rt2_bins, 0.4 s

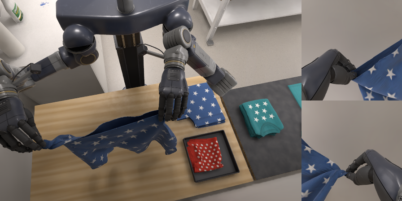R 497 -314 1367, 66 25 -71, 66 24 71, 0, tips 15 41 125, 22 52 126, 9 53 127, -13 47 122, -28 49 109. L 496 31 1367, 66 -24 -71, -66 25 -71, 0, tips 15 -42 124, 22 -51 126, 4 -47 125, -13 -47 122, -28 -49 110. Base. Camera 645 -47 1852, -39 10 -92, 22 97 1

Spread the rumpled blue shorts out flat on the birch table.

0 128 128 128 128 128 128 255 128 128 128 128 128 128 128 128 128 128 128 128 128 128 128 128 128 128 128 128 128 253 128 128 128 128 128 128 128 128 128 128 128 128 128 128 128 128 128 128
